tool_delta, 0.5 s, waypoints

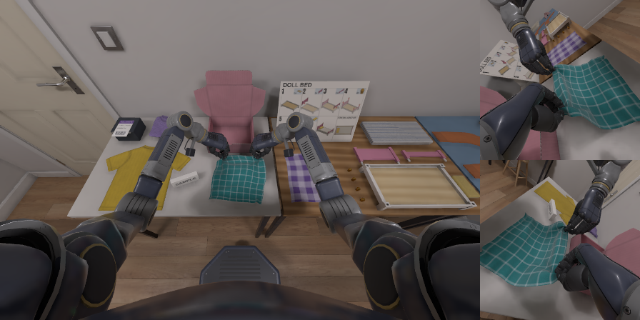R 87 602 419, 0 100 2, -99 0 15, 0, tips 12 50 120, 18 56 125, 3 57 125, -13 52 122, -28 53 109. L -88 602 421, 0 100 3, -99 0 -13, 0, tips 15 -50 119, 21 -61 126, 4 -55 124, -12 -52 122, -27 -54 109. Base. Head 0 56. Camera 1486, 0 83 56, 100 0 0

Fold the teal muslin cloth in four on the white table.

R533499495501482501500t508524486i502481491m501490496r500500500l500500500 L527508496500482502500t505479487i499522491m501507497r500500500l500500500 B500500500
